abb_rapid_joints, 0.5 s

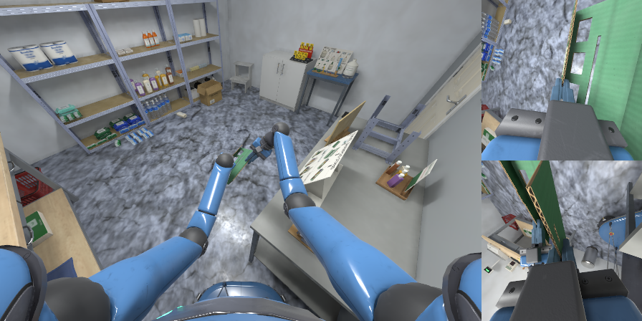R joints -5 44 67 36 -104 43, 665 -32 1002, 0 57 -82, -44 -74 -52, 8. L joints -16 26 83 -15 -70 -23, 711 89 932, 66 6 -75, -46 -76 -46, 2. Torso joints 676. Base. Camera 110 2 1601, 68 1 -74, 1 -100 0
T_ROB_R: MoveAbsJ [-5.4,44.0,67.4,36.2,-104.4,43.0], vmax, fine, tool0;
T_ROB_R: g_MoveTo 7.8;
T_ROB_L: MoveAbsJ [-16.3,26.0,83.2,-15.1,-70.5,-22.8], vmax, fine, tool0;
T_ROB_L: g_MoveTo 2.4;
Set_torso [675.8];
Set_base [0.0,0.0,0.0];

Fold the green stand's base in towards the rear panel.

T_ROB_R: MoveAbsJ [1.0,37.9,61.8,50.8,-96.7,28.1], vmax, fine, tool0;
T_ROB_R: g_MoveTo 0.4;
T_ROB_L: MoveAbsJ [-13.3,31.0,84.4,-4.8,-85.5,-23.2], vmax, fine, tool0;
T_ROB_L: g_MoveTo 0.2;
